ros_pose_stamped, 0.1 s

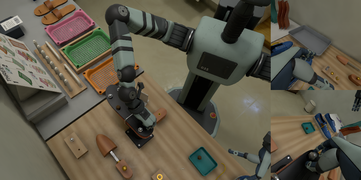R 453 -171 185, 0 -1 -100, 22 98 -1, 16, tips 13 19 105, 13 60 106, 5 36 62, -8 34 55. L 530 155 355, 24 -75 -61, -78 -53 33, 81, tips 13 10 103, 18 -89 104, 3 -89 105, -11 -90 102. Base. Camera 775 -75 1093, -43 -21 -88, -43 90 0
right_pose: {position: {x: 0.4532, y: -0.1709, z: 0.1853}, orientation: {x: 0.110, y: 0.994, z: -0.005, w: 0.003}}
right_gripper: {position: 0.0159}
right_thumb: {thumb_x: 0.0128, thumb_y: 0.0194, thumb_z: 0.1046}
right_index: {index_x: 0.0129, index_y: 0.0596, index_z: 0.1058}
right_middle: {middle_x: 0.0054, middle_y: 0.0360, middle_z: 0.0615}
right_ring: {ring_x: -0.0083, ring_y: 0.0336, ring_z: 0.0550}
left_pose: {position: {x: 0.5296, y: 0.1551, z: 0.3551}, orientation: {x: 0.823, y: -0.359, z: 0.292, w: 0.329}}
left_gripper: {position: 0.0806}
left_thumb: {thumb_x: 0.0126, thumb_y: 0.0103, thumb_z: 0.1033}
left_index: {index_x: 0.0178, index_y: -0.0890, index_z: 0.1043}
left_middle: {middle_x: 0.0034, middle_y: -0.0895, middle_z: 0.1053}
left_ring: {ring_x: -0.0106, ring_y: -0.0901, ring_z: 0.1021}
base: {forward: 0.0000, left: 0.0000, turn_left: 0.000}

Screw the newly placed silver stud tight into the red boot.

right_pose: {position: {x: 0.4527, y: -0.1697, z: 0.1856}, orientation: {x: -0.117, y: 0.993, z: -0.004, w: 0.004}}
right_gripper: {position: 0.0160}
right_thumb: {thumb_x: 0.0130, thumb_y: 0.0188, thumb_z: 0.1045}
right_index: {index_x: 0.0128, index_y: 0.0595, index_z: 0.1057}
right_middle: {middle_x: 0.0053, middle_y: 0.0360, middle_z: 0.0616}
right_ring: {ring_x: -0.0083, ring_y: 0.0334, ring_z: 0.0547}
left_pose: {position: {x: 0.5295, y: 0.1553, z: 0.3552}, orientation: {x: 0.823, y: -0.359, z: 0.292, w: 0.330}}
base: {forward: 0.0001, left: 0.0001, turn_left: 0.000}
